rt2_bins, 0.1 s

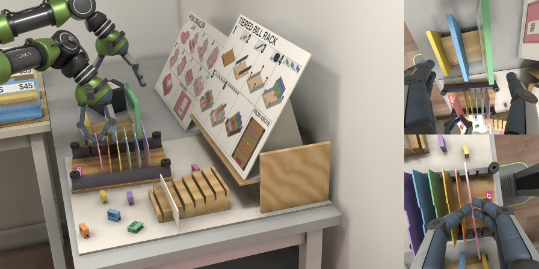R 458 17 106, -8 -29 -95, -99 11 5, 0, tips 0 -7 144, 12 7 146, -12 8 146. L 551 246 165, 0 0 -100, 96 -28 0, 126, tips 0 75 145, 12 -74 146, -12 -74 147. Base. Camera 352 -1324 691, 25 88 -41, 95 -29 -5

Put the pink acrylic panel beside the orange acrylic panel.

0 128 128 127 128 130 126 255 128 127 129 128 128 128 128 127 128 128 128 128 128 128 128 0 128 128 128 128 128 128 128 128 128 128 128 128
